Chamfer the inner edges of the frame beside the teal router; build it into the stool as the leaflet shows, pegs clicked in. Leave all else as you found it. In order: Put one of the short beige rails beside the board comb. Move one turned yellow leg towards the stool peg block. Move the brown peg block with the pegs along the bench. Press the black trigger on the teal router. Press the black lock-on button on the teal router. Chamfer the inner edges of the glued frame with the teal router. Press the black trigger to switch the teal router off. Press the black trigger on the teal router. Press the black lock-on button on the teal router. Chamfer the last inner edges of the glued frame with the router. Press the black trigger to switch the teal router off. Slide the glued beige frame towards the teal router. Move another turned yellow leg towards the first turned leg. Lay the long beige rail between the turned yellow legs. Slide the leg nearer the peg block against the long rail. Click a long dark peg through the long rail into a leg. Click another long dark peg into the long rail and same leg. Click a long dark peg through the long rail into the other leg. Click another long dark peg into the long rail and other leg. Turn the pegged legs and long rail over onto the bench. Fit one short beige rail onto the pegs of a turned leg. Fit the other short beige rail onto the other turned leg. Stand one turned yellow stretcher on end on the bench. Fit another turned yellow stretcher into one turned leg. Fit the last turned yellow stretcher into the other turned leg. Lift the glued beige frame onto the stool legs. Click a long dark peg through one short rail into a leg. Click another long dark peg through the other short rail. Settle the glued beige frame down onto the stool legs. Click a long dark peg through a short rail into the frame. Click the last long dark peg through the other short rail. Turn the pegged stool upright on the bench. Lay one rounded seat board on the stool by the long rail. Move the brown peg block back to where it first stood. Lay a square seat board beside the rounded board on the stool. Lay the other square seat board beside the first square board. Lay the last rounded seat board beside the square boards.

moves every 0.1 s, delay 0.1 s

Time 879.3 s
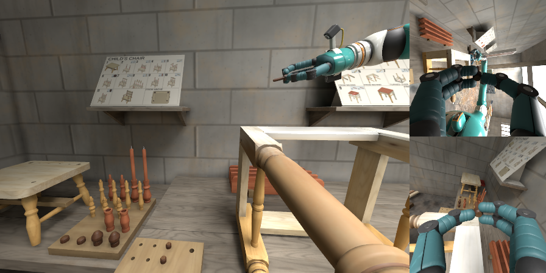C510 R558474359406524525517469594005t500487629i512509630m488509631e618473271 L429426336591524534531406484005t500514629i512491631m488491631e386453255 E495510

hold
hold
B500498499
B500494498
B500489497
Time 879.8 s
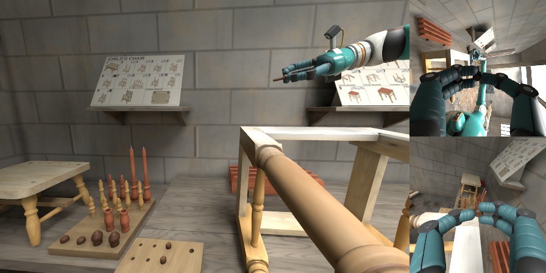C510 R558475359406524525517469594005t500487629i512509630m488509631e618473272 L429426336591523534530406484005t500514629i512491631m488491631e387453255 E495510

B501485496
B501481494
B500478493
Li500502498m500502500 B500475493
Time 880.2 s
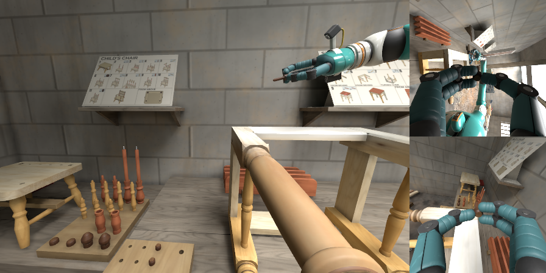C510 R558475359406524525517469594005t500487629i512509630m488509631e617473271 L429426336591523534530406484005t500514629i512491631m488491631e386453255 E495510

B501472492
B501469490
B501467490
B500465490
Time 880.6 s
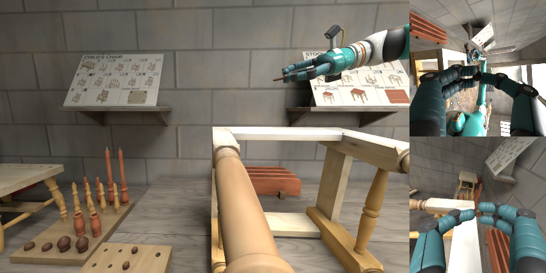C510 R558474359406524525517469594005t500487629i512509630m488509631e618473271 L429426336591523534530406483005t500514629i512491630m488491631e386453255 E495510

L500500500501500500500 B500463489
B501463488
L501500500 B501463489
B501464489
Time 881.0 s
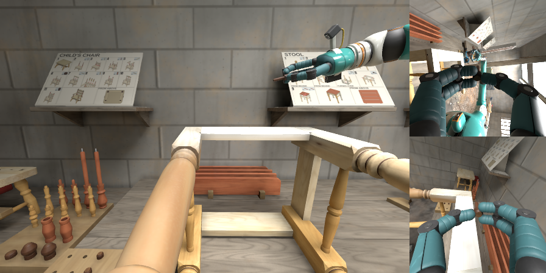C510 R558474359406524525517469594005t500487629i512509630m488509631e617473272 L429426336591523534530406483005t500514629i512491630m488491631e386453255 E495510

B501465489
B500465489
B500467490
B501470491
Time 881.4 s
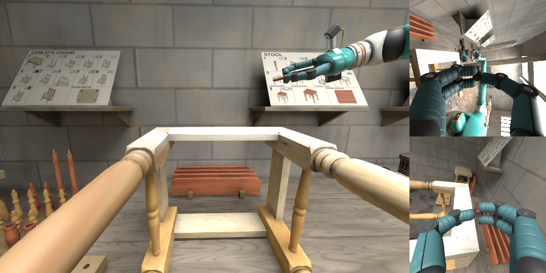C510 R558475359406524525517469594005t500487629i512509630m488509631e617473271 L429426336591523534530406483005t500514629i512491630m488491631e386453255 E495510

L499500500 B501473492
B501475493
B500478494
B500482494
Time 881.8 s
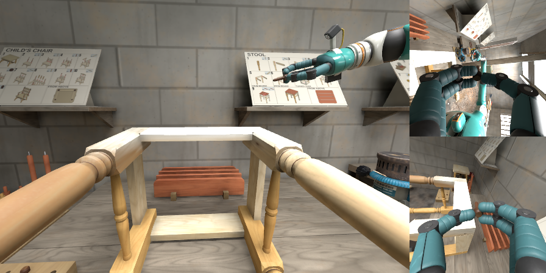C510 R558475359406524525517469594005t500487629i512509630m488509631e617473271 L429426336591523534530406483005t500514629i512491630m488491631e386453255 E495510

B500487495
B500491497
R498500500 B500494499
hold
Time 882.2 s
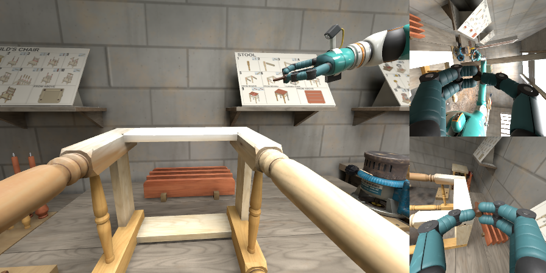C510 R558475359406524525517469594005t500487629i512509630m488509631e617473271 L429426336591523534531406483005t500514629i512491630m488491631e386453255 E495510

hold
hold
hold
R500505501e500506502 L500504502
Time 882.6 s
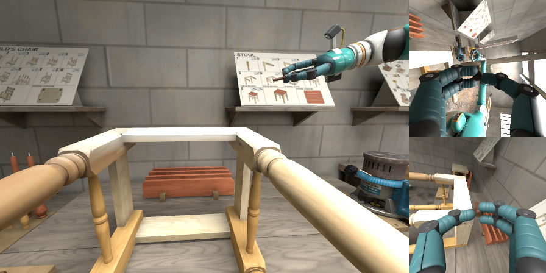C510 R558475359406524525517469594005t500487629i512509630m488509631e617473271 L429426336591523534530406483005t500514629i512491630m488491631e386453255 E495510

R500512502499500500500e501517504 L500511504499500500500e498514507
R499519502498500500500e504527505 L500518505498500500500i500502499m500502498e495525510
R499521502e507532505 L500522504e493530510
R500521501500500500500e507534504 L499521501500500500500e491533509
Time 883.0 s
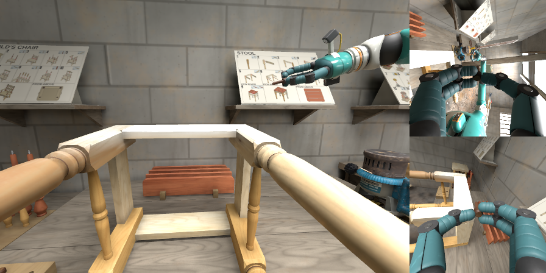C510 R558477360406525524517471594005t500487629i512509630m488509631e618476273 L429428338591524534530406485005t500514629i512491630m488491631e385456258 E495510

R501523500e506536504 L500522499e492534508
R500523500e505535504 L500522499e493533506
R500518500e505530503 L500518499e495529506
R500518499e504529503 L500519498e496528506
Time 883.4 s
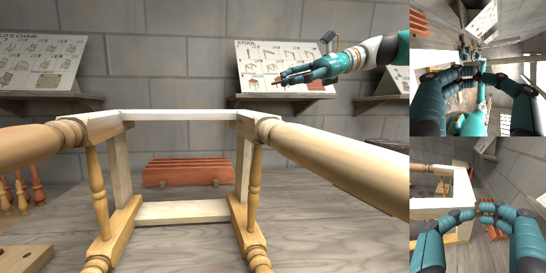C510 R558476362406525524517471594005t500487629i512509630m488509631e621481276 L429427340591524534531406485005t500514629i512491630m488491631e382459262 E495510

R500516499e503527503 L500517498e497526505
R500517499e502527503 L500517498e498525505
R500516500e502525503 L500516499e498523505
R500517500e502526503 L500517499e499524505
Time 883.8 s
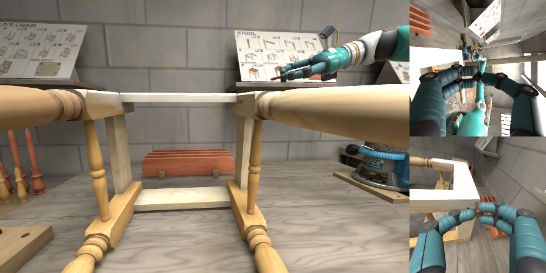C510 R558473363406525524517471594005t500487629i512509630m488509631e622482278 L429424341591524534531406485005t500514629i512491630m488491631e380460266 E495510

R500519500e501528503 L500520499e499526505
R500519499501500500500e501529502 L501519499e499526505
R500519499e500528502 L500519499e499525504
R500519500e500526502 L500519499e499524503
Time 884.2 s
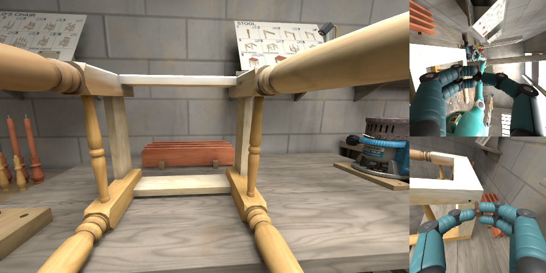C510 R557470364406525524517470594005t500487629i512509630m488509631e622483281 L429421342591524534530406485005t500514629i512491630m488491631e379460269 E495510

R500518500e499524503 L500518499501500500500e499523503
R500518500e499524502 L500518499e499522503
R499517500e500522502 L500517500e500520503
R499518500e499525502 L500519500t500497499i500501500e500522504
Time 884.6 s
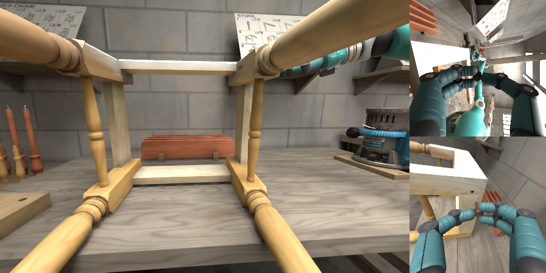C510 R557470365406525524517470594005t500487629i512509630m488509631e622485283 L429421342591524534531406484005t500514629i512491630m488491631e379462272 E495510

R500518500e499526502 L500519499e499523503
R500521500e499527502 L500521499e499524503
R500521500e499528502 L500521500e499524504
R500522500501500500500e498529502 L500522500t500498500e499525504
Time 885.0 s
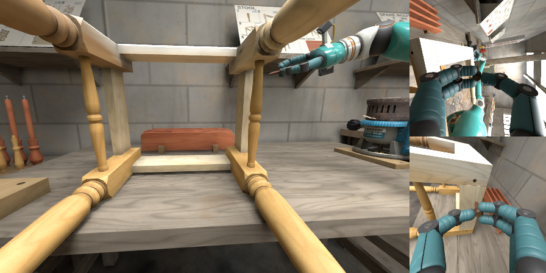C510 R557469365406525524517470594005t500487629i512509630m488509631e622487285 L429420343591524534531406484005t500513629i512491631m488491631e378463274 E495510

R500520500e498527503 L500519499t500499500e500523504
R500517500e498525504 L500517499e500521505
R500512500e498523505 L500513499501500500500t500498499e501518506
R500507499e497518505 L500508499m500502499e502513504
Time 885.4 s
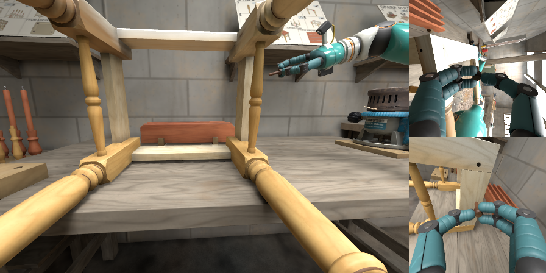C510 R557469366406524525517469594005t500487629i512509630m488509631e621490286 L429420343591524534530406484005t500514629i512491631m488491631e378464276 E495510

Re497510503 Le502505502
hold
L500501500
hold
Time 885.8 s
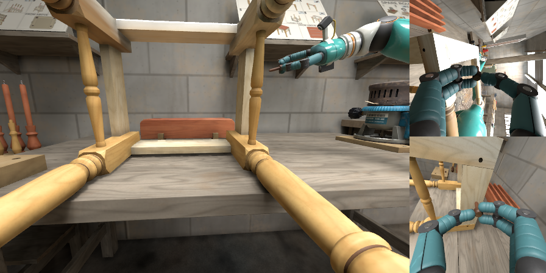C510 R557467365406524525516469594005t500487629i512509630m488509631e620492288 L429418342591523535531406483005t500513629i512491631m488491631e378464278 E495510

hold
E500565
hold
hold
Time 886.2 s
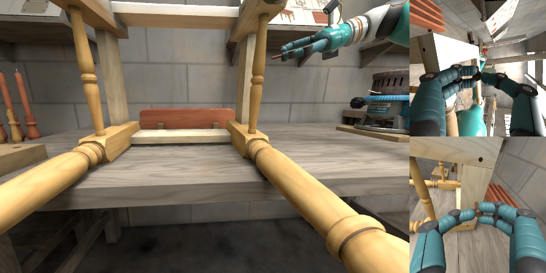C517 R557464365406524524516469594005t500487629i512509630m488509631e620489288 L429415343591523535530406483005t500513629i512491631m488491631e378461277 E495517

hold
hold
hold
R500506501496500500500 L497513505499499504500
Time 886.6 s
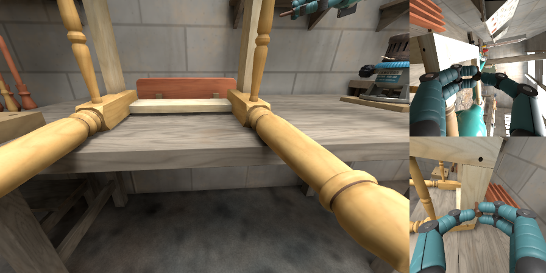C523 R557462366406524524516469594005t500487629i512509630m488509631e620486288 L428413343591523535530406483005t500513629i512491631m488491631e378459278 E495523

R501513502492499499500 L493527511497498509500
R501518502489498499500 L489539515496498512500
R501520502486498499500 L486547516495498514500
R500521502485498499500 L484550515494498514500
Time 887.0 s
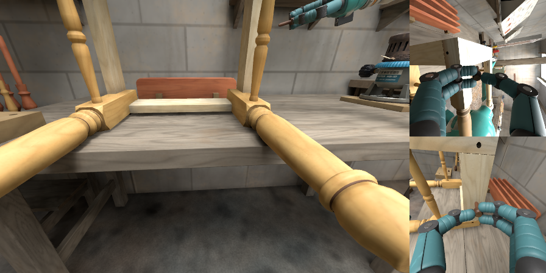C523 R558468367406528519514482597005t500487629i512509630m488509631e619486289 L425426348586538535544411488005t500513629i512491631m488491631e378459277 E495523

R500521503485498499500 L483550513494499514500
R499521503484498500500 L483552510494501512500
R499521503484499500500 L483553508493502511500
R498520504485499501500 L484554507493503509500
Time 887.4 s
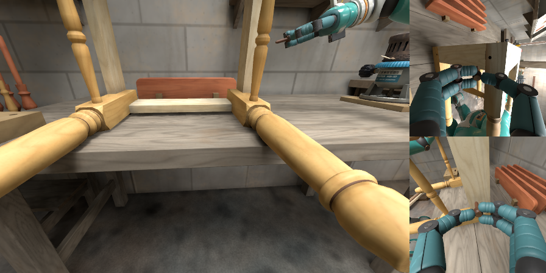C523 R557477368405531509511506599005t500487629i512509630m488508631e616486293 L417450353577556531560420496005t500513629i512491631m488491631e377462277 E495523

R496520504485499502500 L487553505493505506500
R495520503485499502500 L492556504493506501500
R494520503485499502500 L497557505494507496500
R492519503485499503500 L505555507497507489500
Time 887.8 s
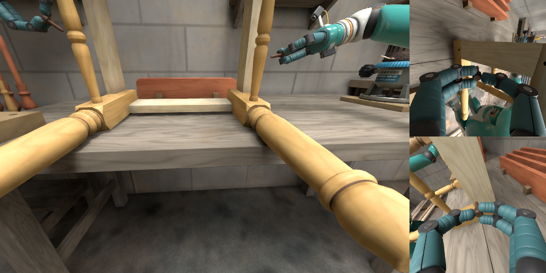C523 R556486369404529500508529595005t500487629i512509630m488508631e611488297 L412474355575563518564423499005t500513629i512491631m488491631e379469278 E495523

R491519503485498504500 L514551510498507482500
R490520503485498504500 L519542513500504477500
R489519503486499504500 L521532514502500474500
R489515501489499503500 L517521512502498478500
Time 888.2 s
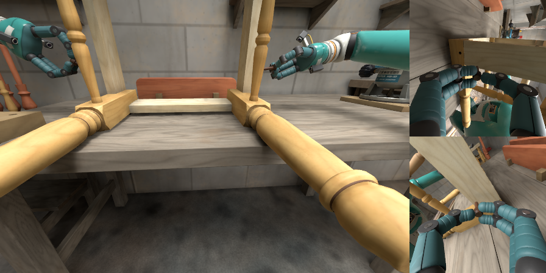C523 R551495370403522491503551586005t500487629i512509630m488508631e604490301 L419494359592538511539408496005t500513629i512491631m488491631e385484282 E495523

R492511500492499502500 L512512510502497483500
R496506500495500501500 L506505506501497491500
hold
L500499499500500500500
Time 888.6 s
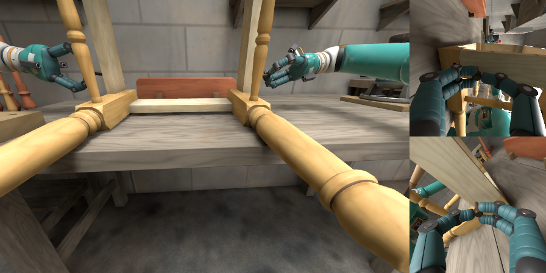C523 R548499370402517488501560580005t500487629i512509630m488508631e599492303 L423498363597518515519402495005t500513629i512491631m488491631e391493284 E495523

hold
hold
hold
R500501500
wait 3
R500505500 L501505500
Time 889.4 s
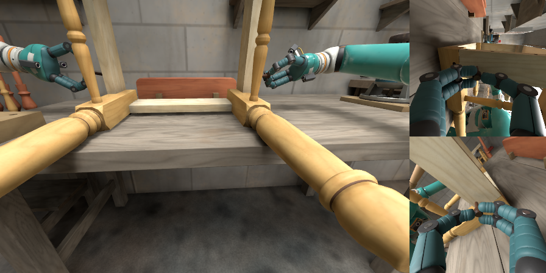C523 R548499370402518488501560580005t500487629i512509630m488508631e599493303 L423498363597518515519402495005t500513629i512491631m488491631e391493284 E495523

R499511500 L502511501
R498516500500500501500 L503516501
R497518500 L503518500
R497519500 L502520500
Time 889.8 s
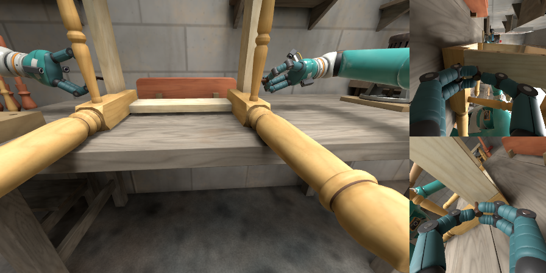C523 R548503370402517488501560580005t500487629i512509630m488508631e598494303 L424502363597518515519402495005t500513629i512491631m488491631e392494284 E495523

R497518500 L503519500
R498516500 L503516500
R498511500 L502512500
R499506500 L501506500
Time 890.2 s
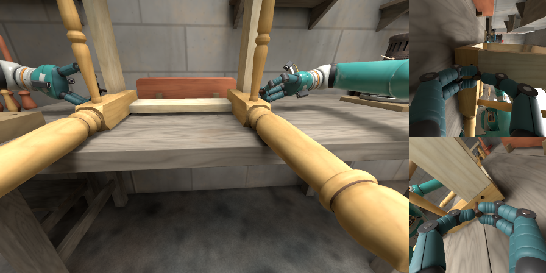C523 R547511371402517488501560580005t500487629i512509630m488508631e596497303 L425510363597518515519402495005t500513629i512491631m488491631e394497284 E495523

hold
hold
hold
hold
R498500501 L500500500t500498498m500501500
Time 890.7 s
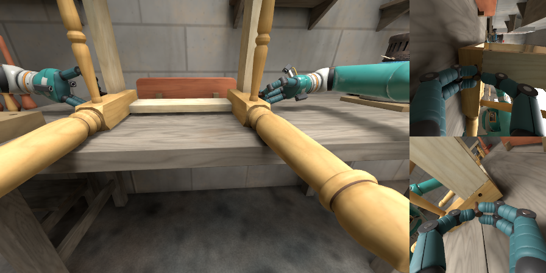C523 R546513371402517488501560580005t500487629i512509630m488508631e595497304 L426512363597518515519402495005t500513629i512491631m488491631e394498284 E495523

R496500503 L500501500
R495500504 L501502499
R495500505 L501503499
R495500505 Lm500502499
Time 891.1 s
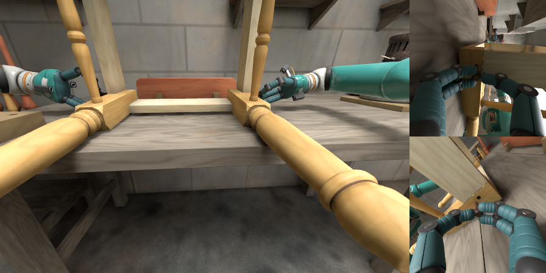C523 R545513372402517488501560580005t500487629i512509630m488508631e594496305 L426513363597518515519402495005t500513628i512491631m488491631e394498284 E495523

R496500503 L501501500
R498500501
hold
hold
R499500501 Lt500498499
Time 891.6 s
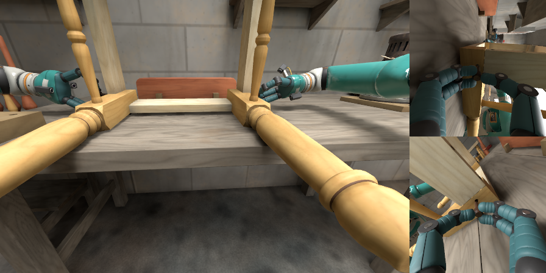C523 R543513373402517488501560580005t500487629i512509630m488508631e591495306 L426513363597518515519402495005t500513628i512491631m488491631e394498284 E495523

hold
R499500501 L501501500
R499500501
L501501501
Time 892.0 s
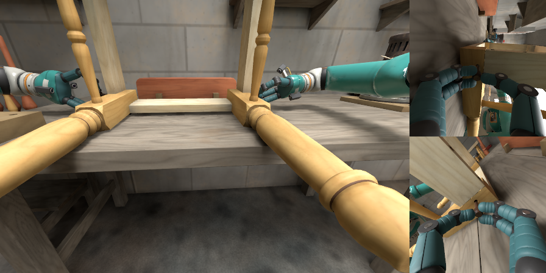C523 R543513373402517488501560580005t500487629i512509630m488508631e591495307 L426513363597518515519402495005t500513628i512491631m488491631e394499284 E495523

R498500500
R498500500 L502500500
R498500500 L503500500
R497500500 L503500500
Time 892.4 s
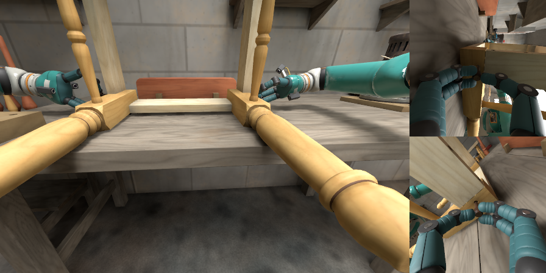C523 R542513374402517488501560580005t500487629i512509630m488508631e591495307 L427513363597518515519402495005t500513628i512491631m488491631e394499284 E495523

R497500500 L502500500e499498500
R498500499 L502501500e498497500
R497501498 L502501501e500499501
R497501498 L503501502
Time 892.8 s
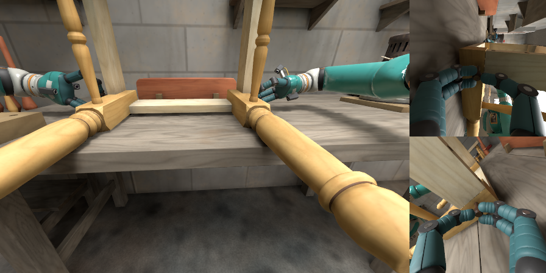C523 R541513373402517488501560580005t500487629i512509630m488508631e590496306 L428514363597518514519402495005t500513628i512491631m488491631e394499284 E495523

R497501498 L503501502
R498501498 L503502502
R498501498 L502502502t500499500
Rt500501500i500499500m500496497
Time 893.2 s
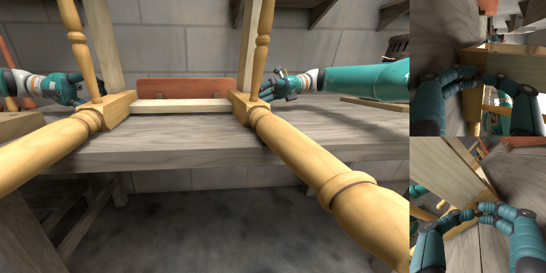C523 R540514372402517488501560580005t500487629i512509630m488508631e591497305 L429515364597518514519402495005t500513628i512491631m488491631e395499284 E495523

hold
R500500500
Rm500497498
R499500500
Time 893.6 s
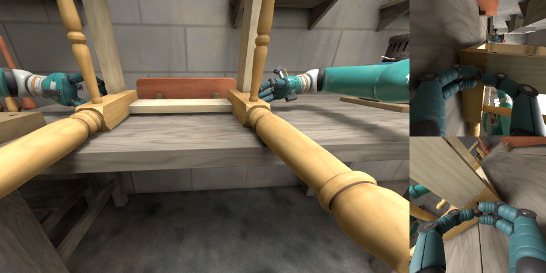C523 R540514372402517488501560580005t500487630i512509630m488508631e592498305 L429515364597518515519402495006t500514629i512491631m488491631e395499285 E495523

R497500500 L502500500
R496500500 L504500501
R494500499 L505500501
R493500499t500502499 L506500500
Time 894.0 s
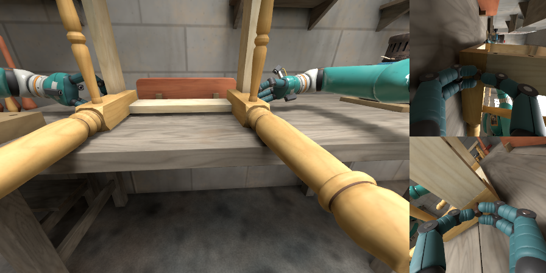C523 R539514372402517489501560580005t500487630i512509630m488508631e592498305 L430515364597518515519402495005t500514629i512491631m488491631e395499284 E495523

hold
Rt500503499
Lt500498499i500502499
hold
Rt500502499m500498499
Rt500501500i500499500m500499500 Lt500499500i500501500
R499500500t500499500i500501500m500501500 Lt500501500i500499500m500499500
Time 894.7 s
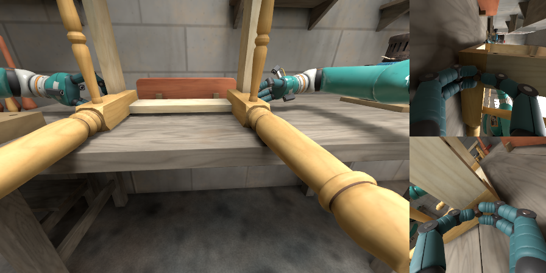C523 R538514372402517489501560580005t500487629i512509630m488508630e592499305 L431515364597518515519402495005t500513628i512491630m488492631e395500284 E495523

Rt500497500i500502500m500502500 L501500500t500503500i500498500m500498500
Rt500496500i500504500m500504500 Lt500504500i500496500m500496500
Rt500496500i500504500m500504500 Lt500504500m500496500
Rt500499500i500504500m500504500 Lt500501500i500497500m500496500
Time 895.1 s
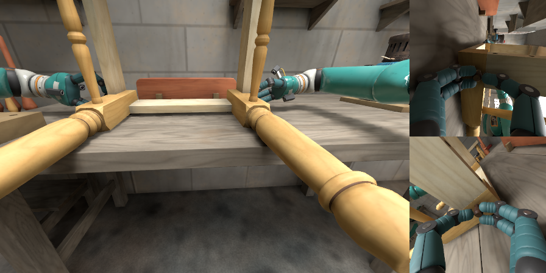C523 R538514372402517488501560580009t500484629i512511630m488510630e591499305 L431515364597518515519402495009t500516628i512489630m488491630e395500284 E495523

Ri500502500 Lm500496500
Ri500502500m500503500 Lm500496501
Lm500496501
Lm500496501
Lm500496501
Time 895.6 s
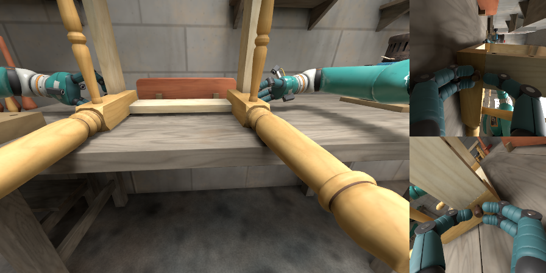C523 R538514372402517488501560580015t500483629i512515630m488515631e591499305 L432514364597518515519402495013t500517628i512486630m488488630e395500284 E495523

R501500500 L498502500m500496501
R502500500500500501500 L497502500500501499500m500496501
R503501500500501502500 L496502500500501497500m500495501
R504501500500502506500 L494503500501502494500
R506501499499504510500 L491504499501503491500
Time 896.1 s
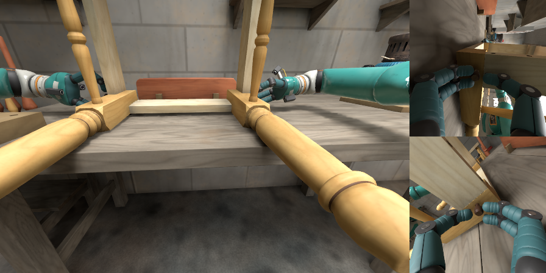C523 R539514372402514489500559580015t500483629i512515630m488515631e592499305 L431514364598515513516401494013t500517628i512486630m488487631e396499285 E495523

R506502500499504510500 L492505499501503491500
R505501500500504509500 L495506499501502494500e522474526
R503501501500503507500 L497506498e517479520
Le508490509
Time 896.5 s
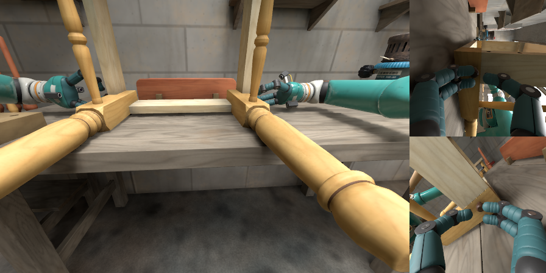C523 R542514372400500495496559580015t500483629i512515630m488515631e592504302 L428513364599505510506400493011t500517628i512487630m488489630e403491295 E495523

Lm500492501
hold
Li500499501m500491502
Lm500490502
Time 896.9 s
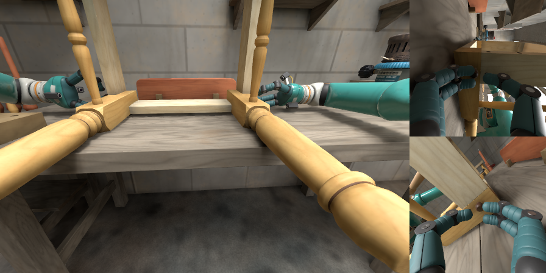C523 R542514372400498496496559580015t500483629i512515630m488515631e592504301 L428513364599506510506400493011t500517628i512487630m488490630e406487297 E495523

Lm500489502
Li500499500
R499501501 Lm500488503
hold
Lm500488503
Lm500487503
R499500501499500499500 L498508498
R500500501500498495500 L496510499499499502500m500487503e485522484
R501499502500496490500e502484509 L495511497498498505500m500487503e474534470
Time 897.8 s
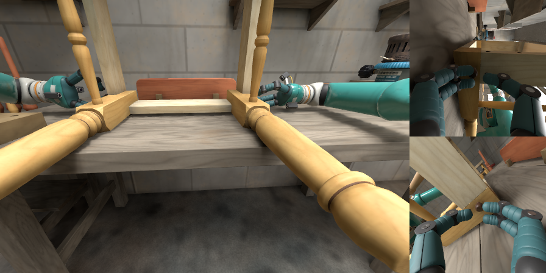C523 R542514372400499496496560580015t500483629i512515630m488515631e592504301 L428513364599505510506400492013t500517628i512486631m488488630e405487297 E495523

R501498503500495488500 L495511495499497507500m500486503
R501498503500495488500 L495512495498497507500
R501500502500497492500 L495511496498497504500
hold
